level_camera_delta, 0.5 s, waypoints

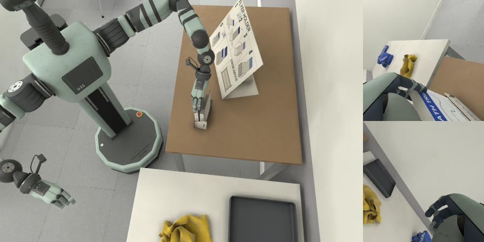R -422 800 83, 32 88 -34, 86 -42 -29, 28, tips 13 12 91, 13 68 91, 5 37 62, -8 34 55. L 13 939 529, 8 100 -3, 38 -1 93, 81, tips 13 12 102, 18 -78 107, 3 -101 102, -11 -83 102. Base. Camera 1110, -6 91 41, 100 7 0

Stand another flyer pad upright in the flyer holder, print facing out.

R500500500500500500499t500500500i500501500m500500500r500500500 L500505500500500500492t498488502i498500500m503524504r501500500 B500500500
